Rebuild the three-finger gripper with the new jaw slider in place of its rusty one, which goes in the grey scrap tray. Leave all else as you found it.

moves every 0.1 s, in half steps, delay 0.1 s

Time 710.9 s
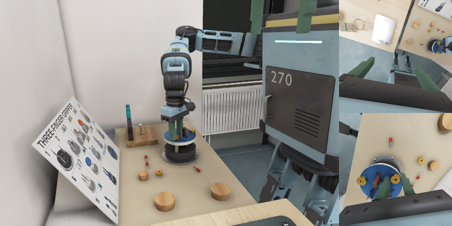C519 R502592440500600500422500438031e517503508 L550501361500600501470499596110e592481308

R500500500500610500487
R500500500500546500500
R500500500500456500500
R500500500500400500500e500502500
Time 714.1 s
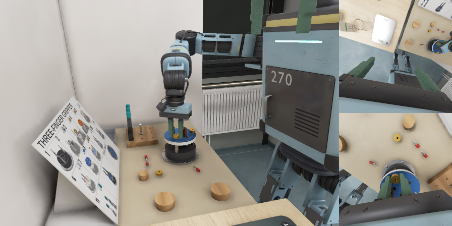C519 R502591440500600501406500534024e517508510 L550501361500600501470499596110e592481308

hold
R500486500498504500500
R498472498498512500500
R498462491500538500500e501474496
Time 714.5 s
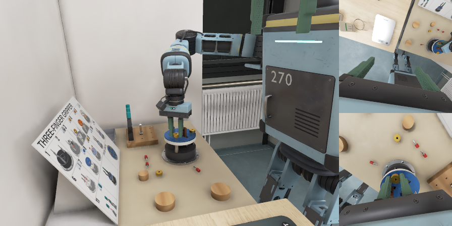C519 R502589440500600500407500537024e517508511 L550501361500600501471499596110e592481308

R497460485502566500500e499470487
R495470476500586500500e497480477
R493482466500594500500e497488469
R493494459500596500500e495494460
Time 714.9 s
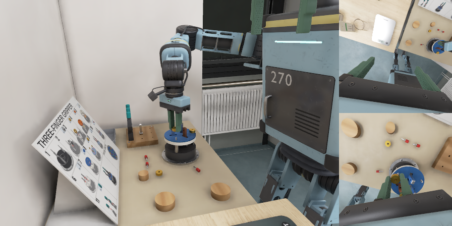C519 R501581435500600500445500583024e517502506 L551500361500600501471499596110e592481308

R491500459500596500500e493498457
R491508459500598500500e493500457
R492512463500598500500e497502460
R493520468498598500500e498506465
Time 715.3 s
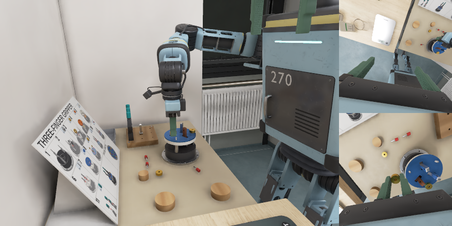C519 R499583426501600501515499599024e516502497 L550501361500600501471499596110e592481308

R494526472500598502500
R495534476500598500500
R495534478500596500500
R496538481500598502500
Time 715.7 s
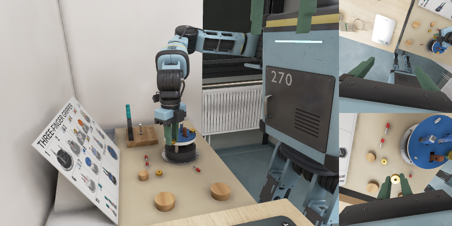C519 R498589420501600500577499564024e515505490 L550501361500600501470499596110e592481308

R498542481500598502500e499514469
R496542483500598500500e501514469
R496542483500596500500e501518469
R496542481500596502500
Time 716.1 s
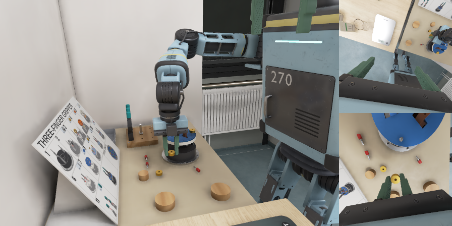C519 R497599416500600500600500496024e515509483 L551500361500600501471499596110e592481308

R498544483500592500500
R499548487500574500500
R498552491500552500500
R499548496500530502500
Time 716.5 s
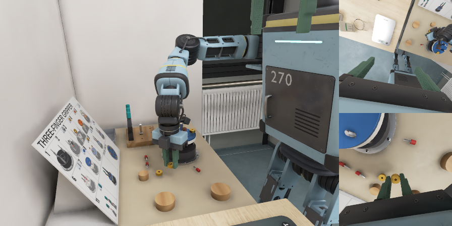C519 R497609413501600500583500444024e516515478 L551501361500600501471499596110e592481308

R500536498500512502500
R500522500
R500512500
R500506500500500500500
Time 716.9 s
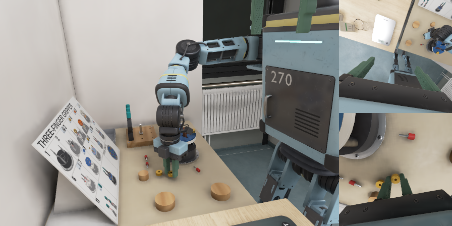C519 R497615413500600500579500439024e516519476 L551501361500600501471499596110e592481308

R500506500
R500506500
R500506500
R500504500
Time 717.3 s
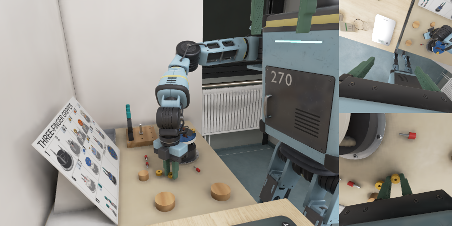C519 R497616413500600500579500439024e516520476 L551501361500600501471499596110e592481308

R500504500
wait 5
R500502500
R500504500
hold
hold
hold
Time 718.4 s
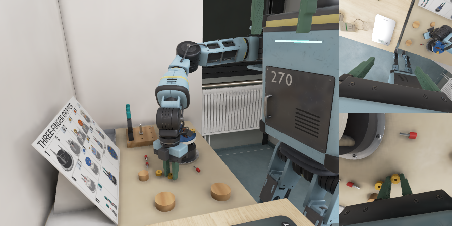C519 R497617413500600500579500439024e516520476 L551501361500600501471499596110e592481308

hold
hold
R500500500 L504492501500500502500
hold
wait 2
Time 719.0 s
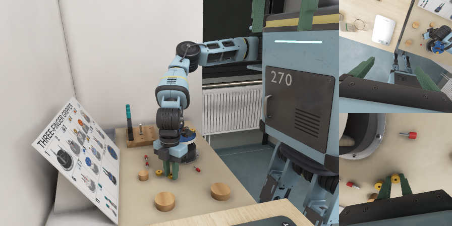C519 R497617413500600500579500439024e516520476 L551500361499600500470499596110e592481308

R500500500500500500515
R500500500500500500511
hold
hold
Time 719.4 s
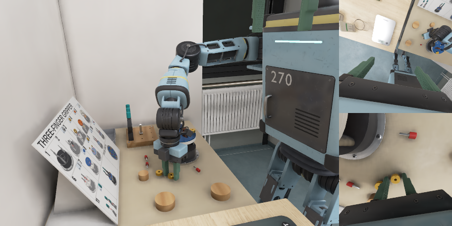C519 R497616413500600500579500439035e516520476 L551500361499600500471499596110e592481308

R500494500
R500484500500502500500
R506468501500506500500
R518446504500516500500
R534428506500530500500
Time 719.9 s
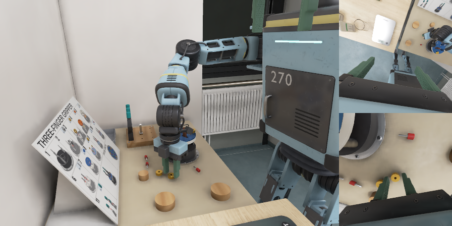C519 R498611413500600500577500436035e515515478 L551500361499600500470499596110e592481308

R555418511500548500500 L500500500
R568420524500562498500
R572428545500568498500e507422549
R566442569500570498500
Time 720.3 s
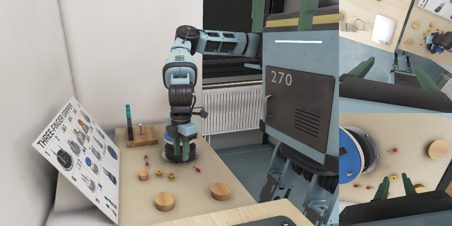C519 R510594417500600500548500412035e516499486 L551500361499600500471499596110e592481308

R559456585500570500500
R550464596500568498500
R533468600500564498500e519486607
R514470593500560498500e520504611
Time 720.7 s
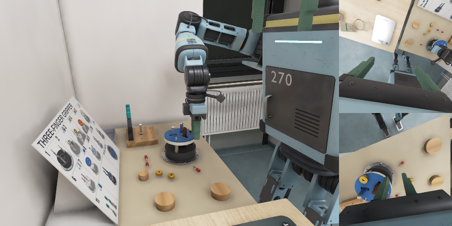C519 R522585436500600500498500400035e520490506 L551500361499600501471499596110e592481308

R493476583500554498500e522518601
R481488567502544498500e521520579
R479506547502530500500e515520551
R487522530502518500500e504528530
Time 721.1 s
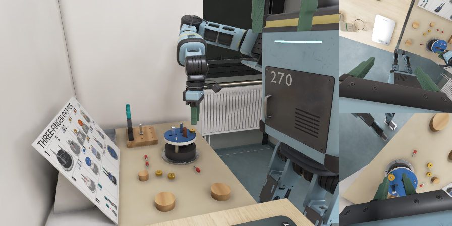C519 R520580452500600500462500407035e524493523 L551499361499600500471499596110e593481308

R494526515502508498500e496532516
R497518503e497522505
hold
R502504500500500500500
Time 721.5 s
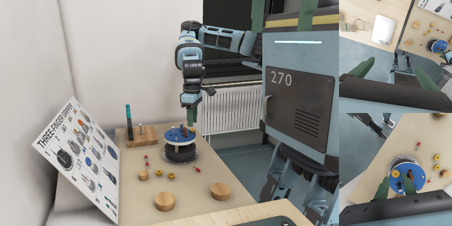C519 R519585455500600500457500410035e524498525 L551499361499600500471499596110e593481308

hold
hold
hold
hold
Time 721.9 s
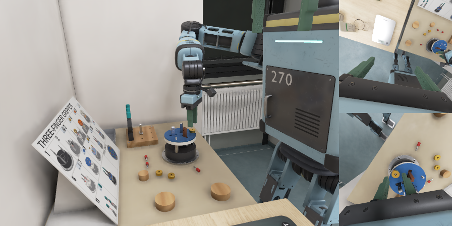C519 R519585455500600500457500410035e524498525 L551500361499600500471499596110e592481308

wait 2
R500508500
R500518500
R500528500
R498532500
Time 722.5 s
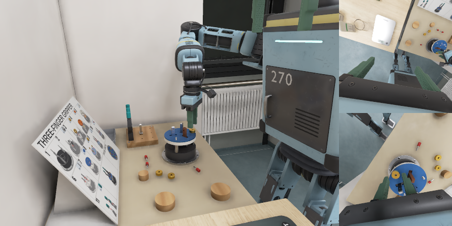C519 R519588455500600500457500410035e523500525 L551500361499600500471499596110e592481308

R500528500
R500518498500500502481
R500508498
hold
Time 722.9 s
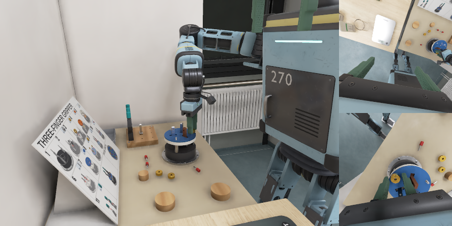C519 R519593455500600500457500410027e522502524 L551500361499600500471499596110e592481308

hold
R500500500498494500500
R500500500498454500500
R500500500500412500500e498494498
